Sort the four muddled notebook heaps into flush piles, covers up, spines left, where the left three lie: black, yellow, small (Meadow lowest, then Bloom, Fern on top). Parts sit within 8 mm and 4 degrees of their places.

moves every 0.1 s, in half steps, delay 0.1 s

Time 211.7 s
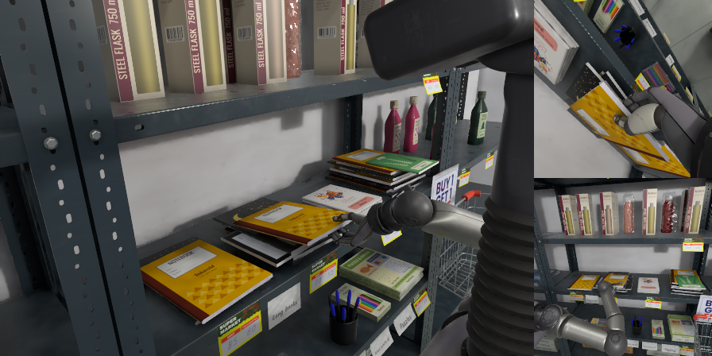C517 R536586449430492570494600506004t514539601i518555605m503556604r490556601e631588390

R501444496515500516500
R501440496515500516500
R500454496512500513500
hold
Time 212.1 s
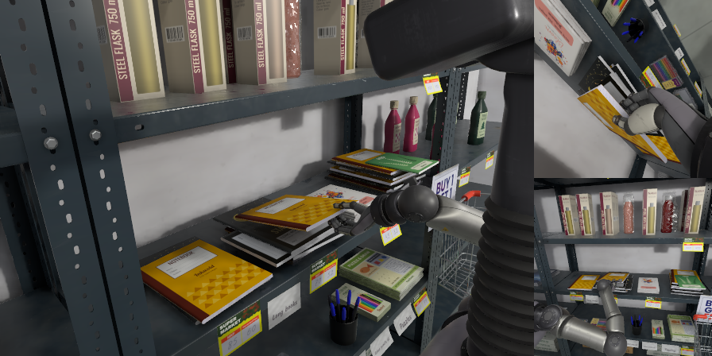C517 R536576449431481569486598513005t514537602i519554604m504556604r490555601e631589389

R499490497505500504500
Rt504528482i498483494m500490497
hold
R500498504
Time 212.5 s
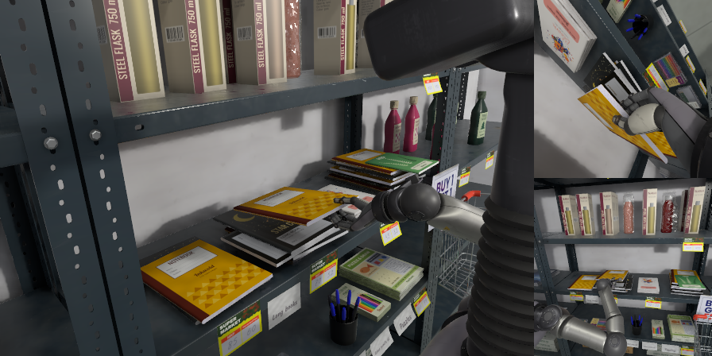C517 R536574449431478569484597516005t514538602i518555604m503556604r490555601e631589389

R509498538
R522498577
R540498611
R551498626
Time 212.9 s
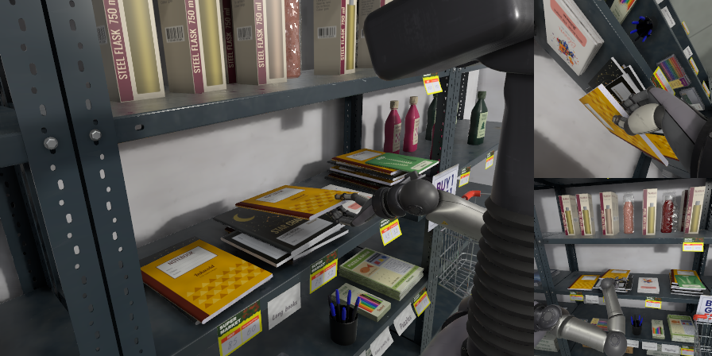C517 R538574454431478569484597516005t514538602i517555604m503556605r490555601e631589389

R563498622
R569496611
R575496601
R581496597
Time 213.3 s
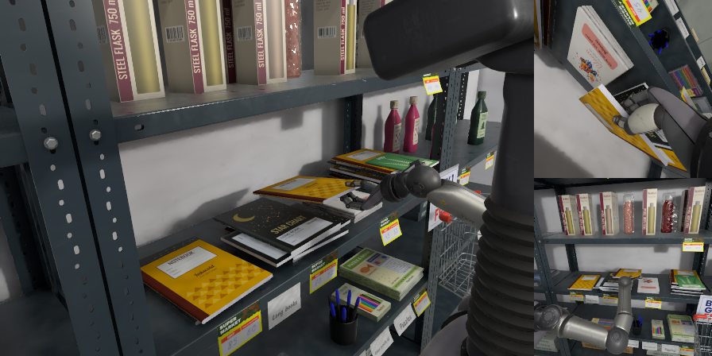C517 R550575477431478569484598516005t514538602i517555604m503556605r490555601e630587392

R595498593
R607498589
R609496575
R592500558
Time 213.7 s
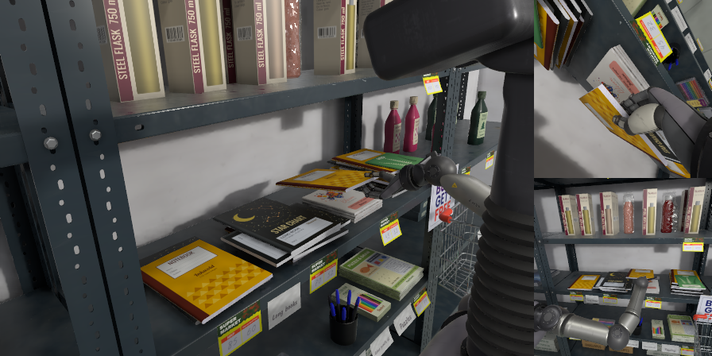C517 R567575494431478569484598516005t514538602i517555604m503556605r490555601e628586394

R558522534497500497500
R526548516491500490500
R505566504486500486500
R497570501484500485500
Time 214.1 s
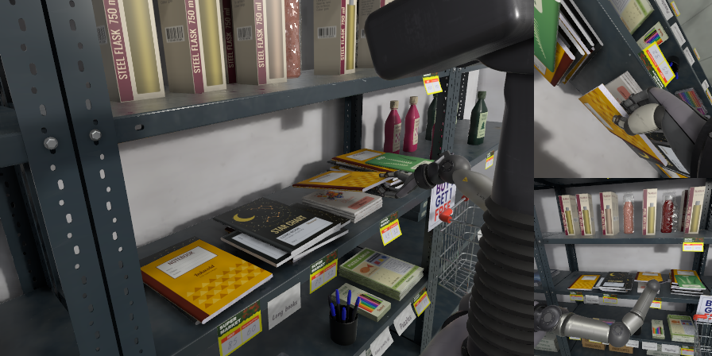C517 R577580500430482569487598512005t514538602i517555604m503556605r490555601e627584396

R498550499489502489500
R498524499494500493500t503522487i500487495m501493497r500499500
R499506497t501507497i500495499m500498499r500499500
Rt500498500i500501500m500501500r500501500
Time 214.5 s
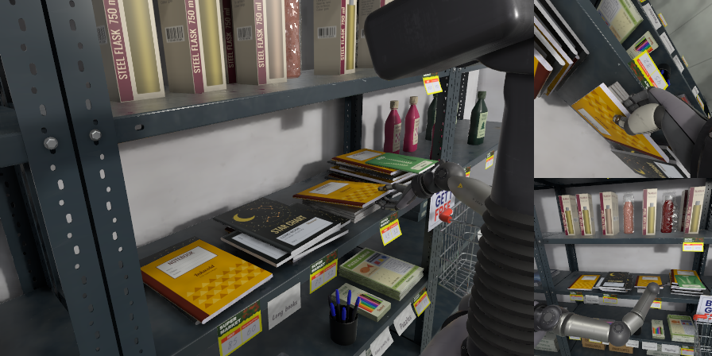C517 R577588500429491570494600506004t513538602i517555605m503556605r490555601e626584396

Rt500497500i500502500m500502500r500502500
Rt500496500i500503500m500503500r500503500
Rt500496501i500504500m500504500r500504500
Rt500488502i500506500m500506500r500505500
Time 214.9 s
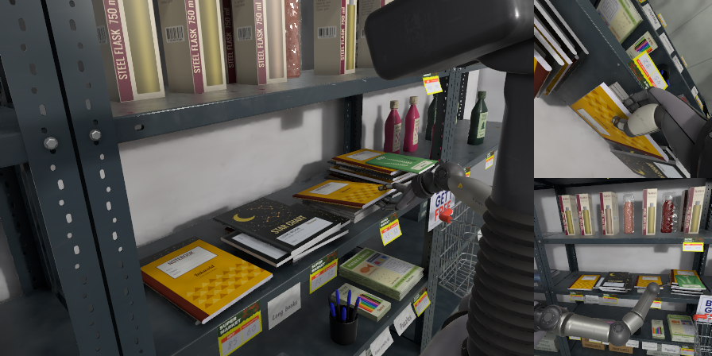C517 R577589500429492570494600506010t513535602i517558605m503558605r490557602e626584396

Rt500487502i500506500m500505500r500504500
Ri500505500m500504500r500503500
Rt499493500r500502501
Ri500500501
